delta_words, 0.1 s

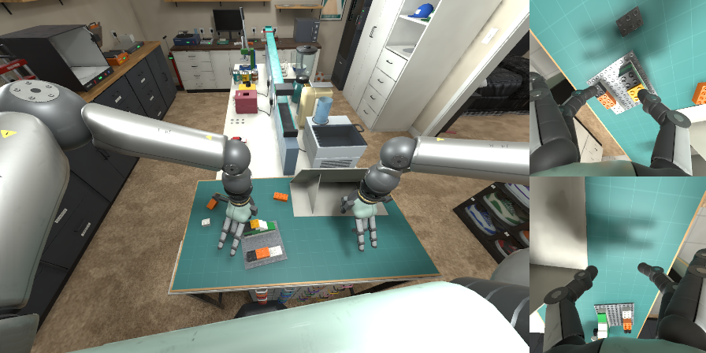R 304 584 295, 0 100 0, 23 0 -97, 59, tips 0 -39 145, 23 102 129, 0 38 146, -23 102 129. L -75 574 272, -2 100 -6, 43 6 90, 60, tips 0 39 145, 23 -101 130, 0 -38 147, -23 -102 129. Base. Camera 718, 0 76 65, 100 0 0

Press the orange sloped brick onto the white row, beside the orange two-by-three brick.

R right 1 open 1t500499500i500499501m500500500r500500500 L left 32 down 9 away 34 tipaway 1 cw 20 open 1t500501500i500498498m500500500r500500500 B500500500
